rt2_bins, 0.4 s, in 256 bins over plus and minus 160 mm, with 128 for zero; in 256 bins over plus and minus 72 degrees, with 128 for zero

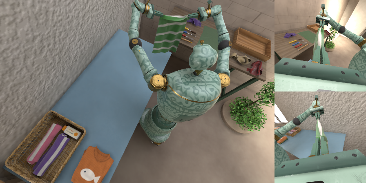R 637 -104 482, 0 97 -24, 100 0 0, 5. L 635 140 484, -1 -97 -25, -100 0 1, 5. Base. Camera -332 506 1148, 41 -15 -90, -10 -99 12

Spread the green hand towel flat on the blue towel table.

0 128 128 128 128 128 128 255 128 128 128 128 128 128 241 128 128 128
